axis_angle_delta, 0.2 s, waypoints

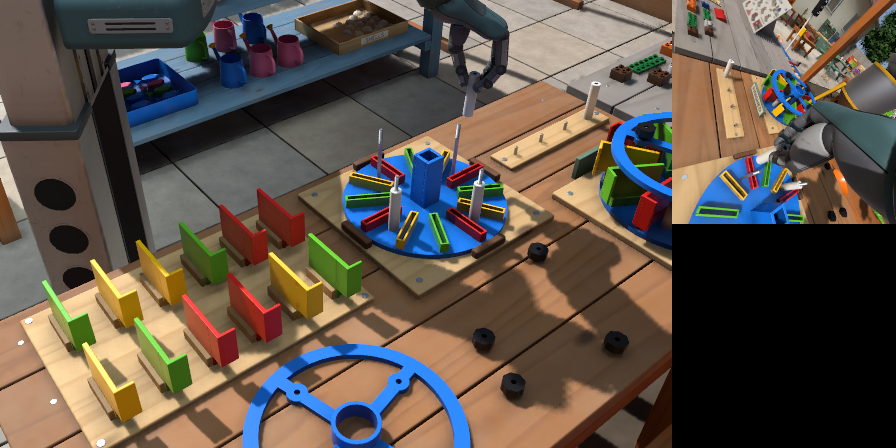R 535 -86 177, 1 1 -100, 97 -23 1, 6, tips 17 36 125, 21 58 125, 4 55 126. Base. Camera 303 -1024 680, 3 77 -64, 100 -3 0

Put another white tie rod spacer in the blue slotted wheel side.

position: -1.5 -0.8 -0.1; rotation: -0.01 0.75 -0.66 0.6; gripper: 0.0; thumb: -0.2 0.9 -0.3; index: 0.0 -0.4 -0.1; middle: 0.0 -0.7 -0.3
base: 0.0 0.0 -0.1
